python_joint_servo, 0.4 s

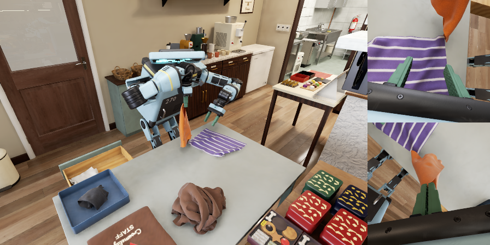R joints 134 41 -77 120 117 -104 27, 365 -158 1135, -1 0 -100, 85 -53 -1, 2. L joints 93 46 -76 124 90 -59 -21, 391 46 944, -4 -64 -77, -100 7 0, 60. Torso joints 425. Base. Camera 1114 -904 1649, -61 60 -51, 70 72 0
right.servo_j([2.339, 0.717, -1.336, 2.100, 2.045, -1.817, 0.465])
right.gripper.move(0.002)
left.servo_j([1.628, 0.794, -1.324, 2.167, 1.572, -1.032, -0.361])
left.gripper.move(0.060)
torso.move(0.425)
base.move(0.000, 0.000, 0.000)

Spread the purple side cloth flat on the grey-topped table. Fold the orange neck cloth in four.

right.servo_j([2.369, 0.714, -1.358, 2.098, 2.057, -1.798, 0.187])
right.gripper.move(0.003)
left.servo_j([1.630, 0.794, -1.323, 2.168, 1.573, -1.033, -0.360])
